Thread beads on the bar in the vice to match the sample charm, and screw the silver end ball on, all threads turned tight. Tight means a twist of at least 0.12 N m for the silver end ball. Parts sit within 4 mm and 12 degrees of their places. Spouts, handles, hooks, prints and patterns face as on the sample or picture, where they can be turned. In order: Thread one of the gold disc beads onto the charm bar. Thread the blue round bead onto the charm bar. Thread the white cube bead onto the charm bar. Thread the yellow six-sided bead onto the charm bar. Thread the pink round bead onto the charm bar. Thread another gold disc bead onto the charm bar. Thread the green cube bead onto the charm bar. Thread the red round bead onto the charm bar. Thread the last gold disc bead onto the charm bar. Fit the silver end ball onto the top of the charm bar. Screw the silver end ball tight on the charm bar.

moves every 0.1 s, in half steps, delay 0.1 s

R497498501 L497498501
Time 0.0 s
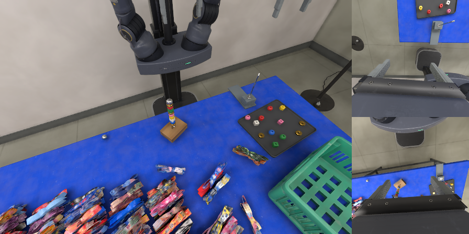C553 R500562401500600500596500528110e434511442 L604574423500600500404500473110e565514490

B502503502
B507510507
B513521513
B520532520
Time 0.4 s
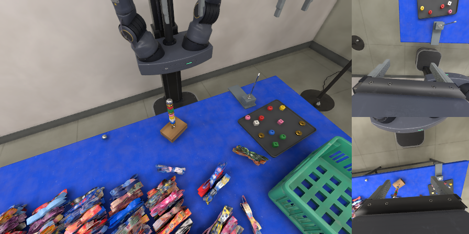C553 R504562400500600500596500529110e436511441 L607574423500600500404500471110e567514490

B525540525
R506500502 B529547529
B531551532
B533554534
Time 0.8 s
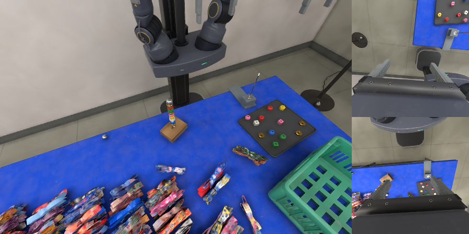C553 R532562396500600500593500536110e459511433 L633574428500600500407500464110e585514491

B534556535
B533554534
B530550532
B527544528
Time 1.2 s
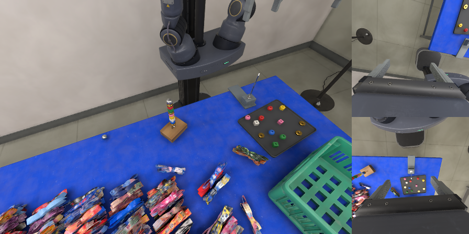C553 R569562396500600500589500546110e492511424 L666574437500600500411500455110e611514496

B523537523
B516526517
B510516510
hold
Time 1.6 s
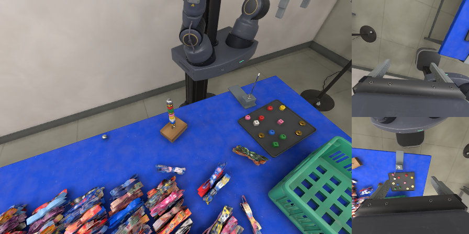C553 R591562397500600500586500551110e515511421 L686574445499600500414500449110e629514500

hold
hold
hold
hold
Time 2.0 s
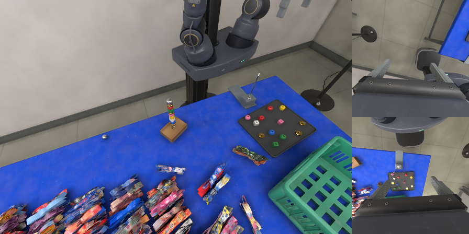C553 R591562397500600500586500551110e517511420 L686574445500600500414500449110e631514501

hold
hold
R496500500
R496504494500496500500
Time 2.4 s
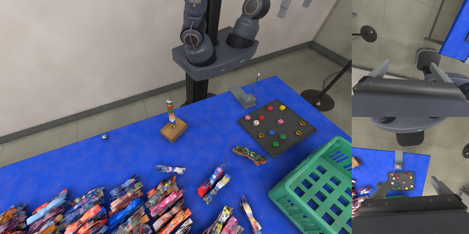C553 R592562397500600500586500551110e517511420 L686574445500600500414500449110e631514501

R497512486500492500500
R495528470502484501500
R491542453502476501500
R490552440502468501500
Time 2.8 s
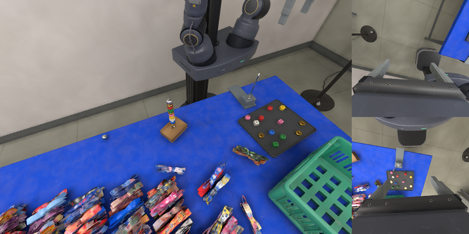C553 R592566392499600501581500559110e518511419 L686574445500600500414500449110e631514501

R489558433502464501500
R490562431501464503500
R490562431501464503500
R490560431501464503500
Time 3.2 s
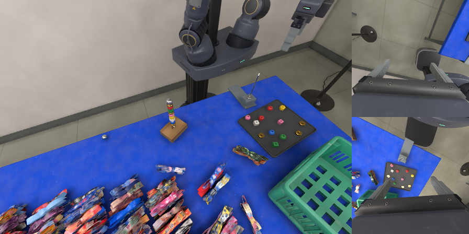C553 R590579378497600502563500578110e521514413 L686574445500600500414500449110e631514501

R490560431501464503500
R491560433501464503500
R491554438499466502500
R493544449500472500500
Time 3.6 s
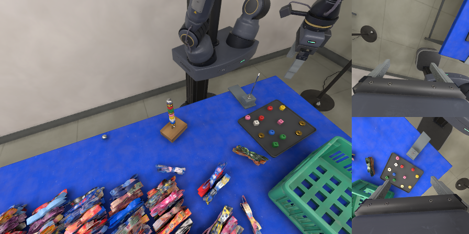C553 R588593363495600503540500592110e526518404 L686574445500600500414500449110e631514501

R495534461500478500500
R496522474500486500500
R496512488500492500500
R497504497
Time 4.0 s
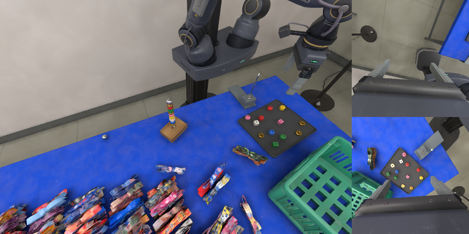C553 R588600355494600502526499597110e529522398 L686574445500600500414500449110e631514501

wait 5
R497498501
hold
R497496503
hold
